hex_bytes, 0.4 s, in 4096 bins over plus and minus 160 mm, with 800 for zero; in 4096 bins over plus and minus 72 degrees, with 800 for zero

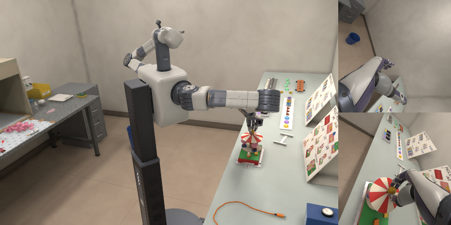R 420 827 1473, 1 100 0, 69 0 72, 20, tips 15 30 124, 24 65 126, 6 65 125, -10 40 66, -22 39 60. L 35 329 1969, 85 -3 53, 48 -36 -80, 96, tips 15 12 123, 21 -106 124, 4 -106 125, -13 -107 122, -28 -104 102. Base. Camera 990, -3 42 91, 100 8 0

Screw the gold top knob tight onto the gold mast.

8087FA8047FF7F896AFA480D8C27CC7EC7B47E58007C77E38017FC7E180A80D7E6800800800800800800000800800800800800800800800800800800800800800800800800800
